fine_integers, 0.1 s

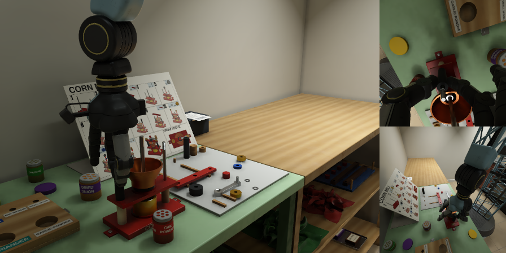R 719 -18 134, 2 -2 -100, 75 -66 3, 13, tips 0 -20 175, 30 98 175, 0 16 177, -30 95 177. Camera 320 546 431, 37 -89 -28, -92 -38 -1
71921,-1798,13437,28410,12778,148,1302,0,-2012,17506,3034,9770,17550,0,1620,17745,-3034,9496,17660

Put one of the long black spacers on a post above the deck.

71919,-1798,13459,28405,12776,160,1540,0,-2117,17511,3034,9789,17539,0,1734,17756,-3034,9540,17602
